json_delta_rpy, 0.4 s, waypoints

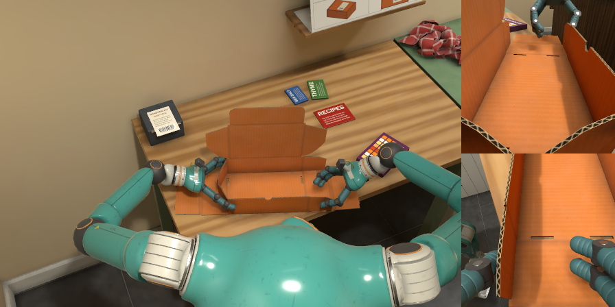R 453 -110 52, -10 72 -68, 99 15 1, 60, tips 0 -40 145, 12 37 146, -12 37 146. L 464 158 53, 10 -95 -28, -99 -11 -1, 126, tips 0 84 140, 12 -93 135, -12 -90 136. Base. Camera -506 47 1364, 64 7 -77, 9 -100 -2

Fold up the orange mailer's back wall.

{"right": {"position": {"x": 38.9, "y": 8.0, "z": -0.6}, "rotation": {"roll": 5.2, "pitch": 0.9, "yaw": 0.1}, "grip": 0.47, "thumb": {"thumb_x": 0.0, "thumb_y": 0.7, "thumb_z": 0.0}, "index": {"index_x": 0.0, "index_y": -0.1, "index_z": 0.1}, "middle": {"middle_x": 0.0, "middle_y": 0.8, "middle_z": 0.0}}, "left": {"position": {"x": 0.1, "y": 0.1, "z": -0.9}, "rotation": {"roll": 0.0, "pitch": 0.1, "yaw": 0.0}, "thumb": {"thumb_x": 0.0, "thumb_y": -5.0, "thumb_z": 2.3}, "index": {"index_x": 0.0, "index_y": 2.2, "index_z": 1.4}, "middle": {"middle_x": 0.0, "middle_y": 4.4, "middle_z": 2.9}}, "base": {"forward": -0.1, "left": 0.1, "turn_left": 0.0}}
